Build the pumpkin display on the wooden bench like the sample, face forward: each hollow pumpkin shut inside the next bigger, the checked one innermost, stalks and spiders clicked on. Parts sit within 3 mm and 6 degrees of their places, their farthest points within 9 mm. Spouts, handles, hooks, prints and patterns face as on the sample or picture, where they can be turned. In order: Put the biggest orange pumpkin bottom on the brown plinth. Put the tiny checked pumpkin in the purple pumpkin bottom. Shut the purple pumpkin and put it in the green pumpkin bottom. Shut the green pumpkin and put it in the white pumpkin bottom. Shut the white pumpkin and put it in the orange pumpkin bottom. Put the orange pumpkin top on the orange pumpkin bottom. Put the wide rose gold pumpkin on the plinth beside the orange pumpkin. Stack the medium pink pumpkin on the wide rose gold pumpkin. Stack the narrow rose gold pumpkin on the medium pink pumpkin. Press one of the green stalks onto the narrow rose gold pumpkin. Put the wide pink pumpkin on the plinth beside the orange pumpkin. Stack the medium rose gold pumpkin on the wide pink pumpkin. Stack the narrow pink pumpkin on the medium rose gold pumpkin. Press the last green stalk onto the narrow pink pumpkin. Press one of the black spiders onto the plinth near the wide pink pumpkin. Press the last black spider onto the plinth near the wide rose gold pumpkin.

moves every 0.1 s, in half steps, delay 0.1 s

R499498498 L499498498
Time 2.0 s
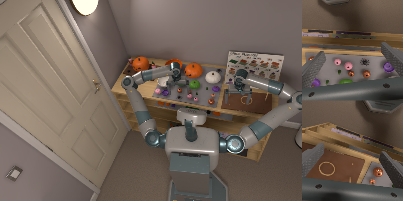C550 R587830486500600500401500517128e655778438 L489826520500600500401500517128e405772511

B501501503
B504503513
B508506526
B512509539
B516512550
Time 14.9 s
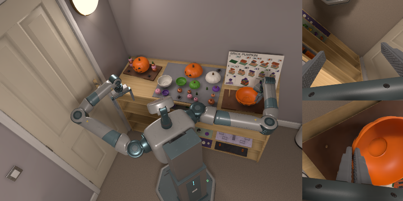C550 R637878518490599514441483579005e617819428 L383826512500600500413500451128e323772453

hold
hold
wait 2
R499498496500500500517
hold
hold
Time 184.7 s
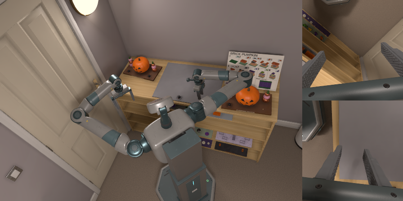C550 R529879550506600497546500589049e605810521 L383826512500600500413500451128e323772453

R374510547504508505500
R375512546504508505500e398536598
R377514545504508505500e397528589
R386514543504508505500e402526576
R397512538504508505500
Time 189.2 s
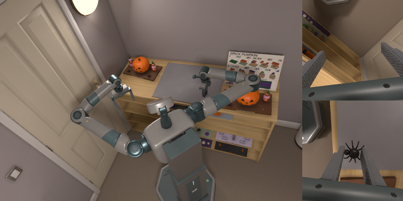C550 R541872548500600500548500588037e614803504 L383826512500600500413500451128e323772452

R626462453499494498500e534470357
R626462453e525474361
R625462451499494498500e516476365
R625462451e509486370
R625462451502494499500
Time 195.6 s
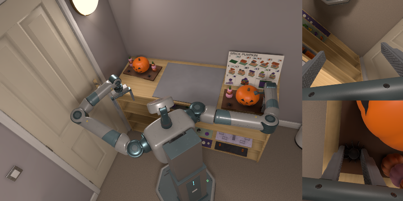C550 R648891506500600500534500594037e618814428 L383826512500600500413500451128e323772453

hold
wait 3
R500474497
R503450498
R511426492
R520418483e499468491
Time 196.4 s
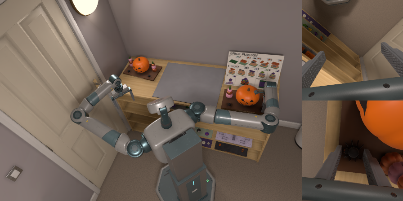C550 R648888507500600500534500594049e618812428 L383826512500600500413500451128e323772453

R533416474
R544418466
R553418461
R558416458500500500540
R557420459502500499540
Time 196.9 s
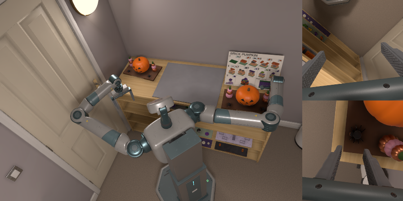C550 R656871502500600500534500594049e617804426 L383826512500600500413500451128e323772453

R551428461502500499540e498468501
R539444469500500500512e498482501
R528460477500500500500e500488503
R518476487
hold
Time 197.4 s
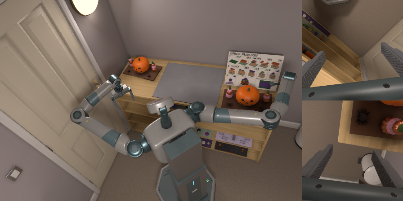C550 R666857495499600501534500594090e617798426 L383826512500600500413500451128e323772453

hold
hold
hold
hold
hold
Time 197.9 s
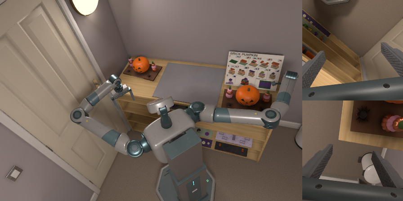C550 R667856494500600500534500594090e617797426 L383826512500600500413500451128e323772453

hold
hold
hold
hold
hold
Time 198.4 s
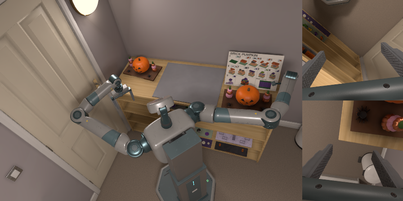C550 R667856494500600500534500594090e617797426 L383826512500600500413500451128e323772453

done
